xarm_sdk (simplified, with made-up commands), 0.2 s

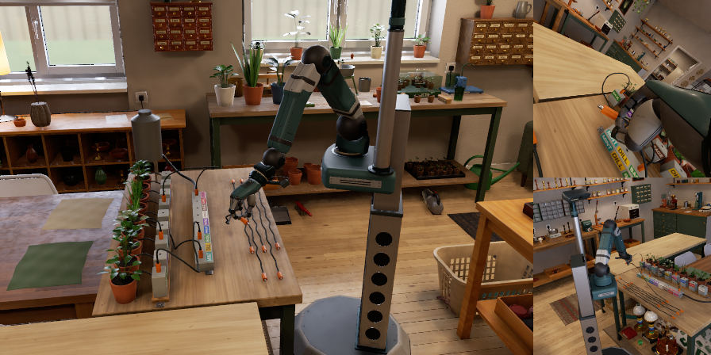R 377 469 176, 13 26 -96, 61 74 29, 0, tips 18 34 107, 19 50 108, 7 45 62. Base. Camera -10 1789 909, 20 -90 -39, -98 -22 1
arm.set_servo_cartesian([376.7, 469.1, 175.8, 163.3, -3.7, 141.5])
arm.set_gripper_position(0)
arm.move_thumb(17.6, 34.3, 106.9)
arm.move_index(19.5, 49.6, 107.9)
arm.move_middle(6.6, 45.2, 62.3)
base.move(0.0, 0.0, 0.0)

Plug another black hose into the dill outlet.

arm.set_servo_cartesian([401.0, 465.1, 229.2, 159.6, 7.8, 147.8])
arm.move_thumb(19.1, 47.2, 99.3)
arm.move_index(22.5, 36.1, 97.9)
arm.move_middle(6.6, 45.3, 62.2)
base.move(0.2, 0.0, 0.0)
